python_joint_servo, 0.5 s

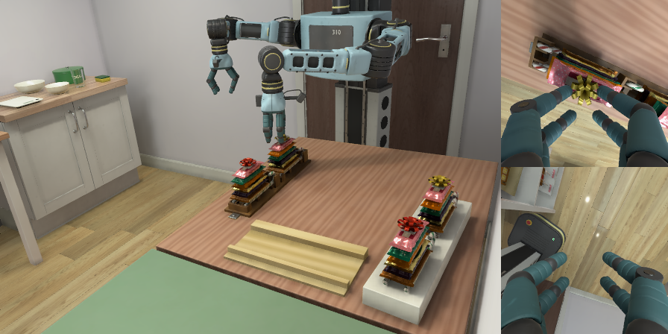R joints 103 68 -93 117 -81 96 -79, 418 -271 171, 0 0 -100, 61 -79 -1, 44, tips 19 -30 131, 19 31 132, -19 29 131, -19 -29 131. L joints 85 24 -77 63 -99 97 76, 587 153 122, 0 0 -100, 79 61 0, 30, tips 18 23 131, 19 -23 130, -19 -19 130, -19 19 129. Torso joints 640. Base. Camera 1403 955 544, -60 -68 -41, -72 69 -8
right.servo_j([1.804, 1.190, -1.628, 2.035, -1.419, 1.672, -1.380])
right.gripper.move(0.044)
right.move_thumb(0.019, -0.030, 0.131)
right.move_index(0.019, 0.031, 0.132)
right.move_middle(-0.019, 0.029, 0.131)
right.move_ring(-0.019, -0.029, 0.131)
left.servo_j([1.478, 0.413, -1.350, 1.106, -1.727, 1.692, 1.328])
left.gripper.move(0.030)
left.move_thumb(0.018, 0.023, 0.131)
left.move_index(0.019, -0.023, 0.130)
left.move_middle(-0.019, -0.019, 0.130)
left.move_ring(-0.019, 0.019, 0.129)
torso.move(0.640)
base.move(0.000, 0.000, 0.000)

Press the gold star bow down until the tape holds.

right.move_index(0.019, 0.030, 0.131)
right.move_middle(-0.019, 0.030, 0.131)
left.servo_j([1.479, 0.414, -1.349, 1.107, -1.726, 1.692, 1.328])
left.gripper.move(0.044)
left.move_thumb(0.018, 0.030, 0.131)
left.move_index(0.019, -0.030, 0.130)
left.move_middle(-0.019, -0.029, 0.131)
left.move_ring(-0.019, 0.029, 0.131)
